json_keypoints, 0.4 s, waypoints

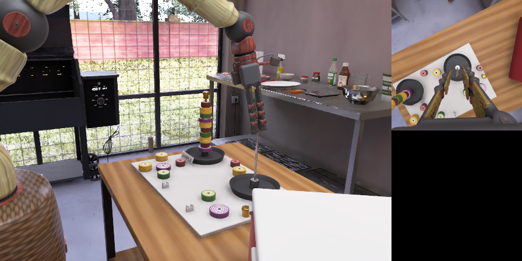R 751 -117 232, 21 -11 -97, -45 -89 0, 30. Camera 117 -834 487, 49 82 -29, 86 -51 1
{"arm": {"points": [725.5, -104.6, 348.4, 761.8, -95.1, 231.7, 739.2, -139.5, 231.7]}}

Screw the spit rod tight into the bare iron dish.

{"arm": {"points": [751.5, -119.0, 351.7, 759.1, -98.8, 231.8, 742.5, -137.4, 231.6]}}
